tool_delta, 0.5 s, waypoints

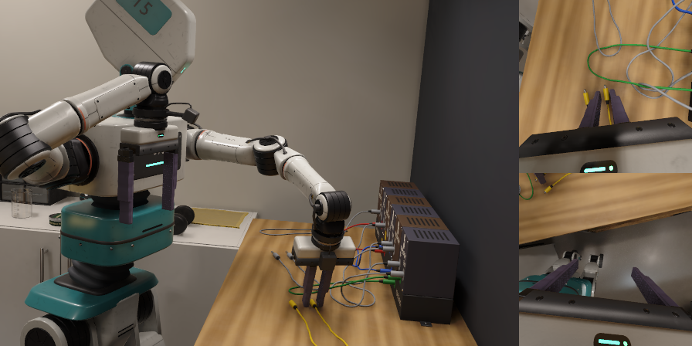R -202 308 1207, 0 100 0, -44 0 -90, 128. L 156 534 1361, -6 94 34, 98 0 19, 22. Base. Camera 552, 1 18 98, 100 -6 0

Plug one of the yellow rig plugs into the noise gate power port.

L500500500500500500478 B500500500
